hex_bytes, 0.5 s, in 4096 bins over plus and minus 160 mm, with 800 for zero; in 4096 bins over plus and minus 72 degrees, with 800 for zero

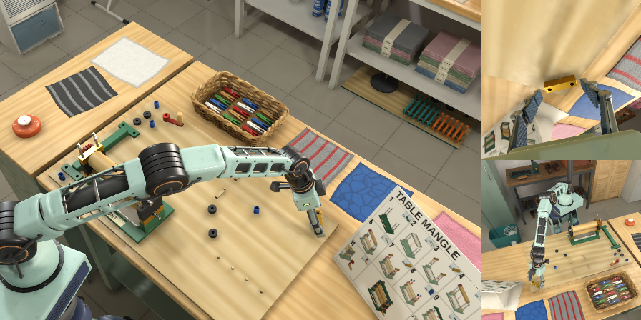R 267 1199 725, 38 92 -1, -1 2 100, 92. Base. Camera 1253, 3 79 61, 100 -3 0

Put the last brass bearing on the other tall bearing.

83B7FE89A800800800548800800800
